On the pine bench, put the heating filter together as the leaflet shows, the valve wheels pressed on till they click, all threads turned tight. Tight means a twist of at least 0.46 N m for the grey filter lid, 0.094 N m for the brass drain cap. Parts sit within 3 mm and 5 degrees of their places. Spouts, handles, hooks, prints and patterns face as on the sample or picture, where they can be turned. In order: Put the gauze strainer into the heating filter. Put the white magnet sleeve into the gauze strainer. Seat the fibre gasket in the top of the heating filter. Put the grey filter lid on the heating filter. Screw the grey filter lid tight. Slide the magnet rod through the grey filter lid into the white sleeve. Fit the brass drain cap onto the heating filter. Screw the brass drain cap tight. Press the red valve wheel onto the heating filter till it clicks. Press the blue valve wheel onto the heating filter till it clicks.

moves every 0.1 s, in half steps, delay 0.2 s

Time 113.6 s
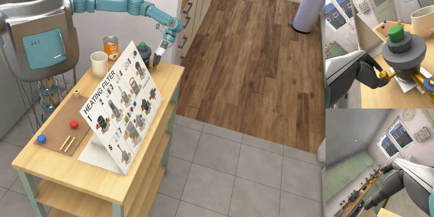C545 R333650486599506489489485402096t515488623i521606624m504606625e260719526 L513762602478597504511499599015t515475625i516434625m506456570e479713673

L500500502496420499500t499493500i499504500m500500504
L500500502496460499500
hold
L500502498500498500500t500500499i500506500
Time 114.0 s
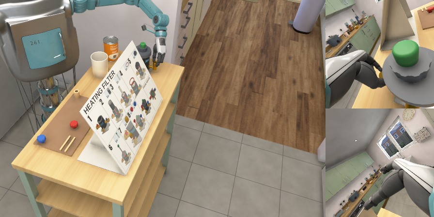C545 R333650486599506489489486402096t515488623i521606624m504606625e260719526 L512762602480597490457500590012t515473625i515435626m506457574e473709688

L500504498502516500500t501495499i501504499
L500502498502554500500t501487497i501509497m500500498
L501502496500584502500t501481495i502514495m500500497
L499502494500602502500t501481494i502517494e537524398
